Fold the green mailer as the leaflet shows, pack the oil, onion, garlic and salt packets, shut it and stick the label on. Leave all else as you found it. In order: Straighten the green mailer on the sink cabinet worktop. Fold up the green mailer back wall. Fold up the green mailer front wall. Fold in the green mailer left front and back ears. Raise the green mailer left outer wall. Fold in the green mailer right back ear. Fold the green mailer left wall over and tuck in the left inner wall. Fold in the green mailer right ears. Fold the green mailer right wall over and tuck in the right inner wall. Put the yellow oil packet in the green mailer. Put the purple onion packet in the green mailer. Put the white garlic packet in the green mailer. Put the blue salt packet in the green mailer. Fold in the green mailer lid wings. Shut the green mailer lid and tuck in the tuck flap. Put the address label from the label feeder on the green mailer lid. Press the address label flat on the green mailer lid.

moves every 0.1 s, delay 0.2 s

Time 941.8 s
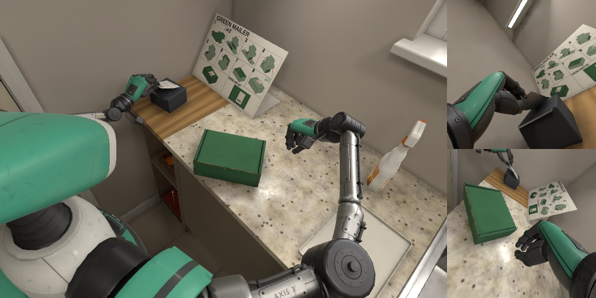C549 R562655391498600506445494583001t515536624i521552626m504553625r488553622l473554610e554620293 L443666478545547576472588462000t515459624i521448625m504449625r488454620l472451610e353638382

R490500510497484498500t500504500 L507474509
R493500506498490499500t500505500 L504470506
Rt500503499i500497499m500499500 L504469500500499500500
Rt501505498i500496498m500499499 L517478483500497500500
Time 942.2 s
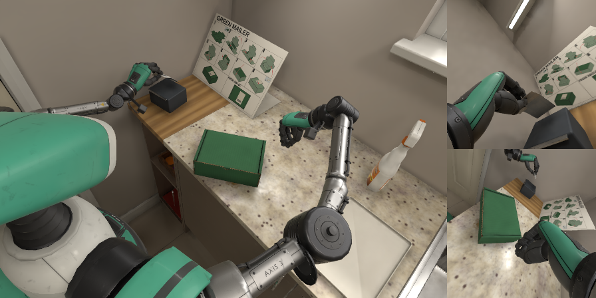C549 R558655395500600501428499569000t515539624i521551626m504550625r487551622l473553610e549618304 L446657482545547576472588463000t515459624i521448625m504449625r488454620l472451610e354638384

R501499499500500500500t500503499i500497499m500499500 L531490467500495500500e505498505
Rt501504499i500497499 L538497460500494500500
L539498460500494500500
L539498461500494500500
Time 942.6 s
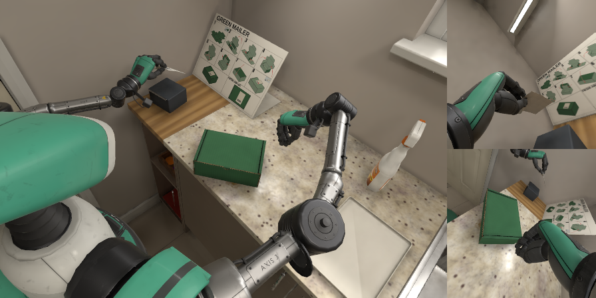C549 R557655396500600500426500567000t515541624i521551626m504550625r487551622l473553610e547618306 L455648473541547579474588461000t515459624i521448625m504449625r488454620l472451610e356636386

Ri499497499 L538498461500494500500
L538498460500494500500e532520508
L538498460500494500500e537520507
L537499461500494500500e540521505
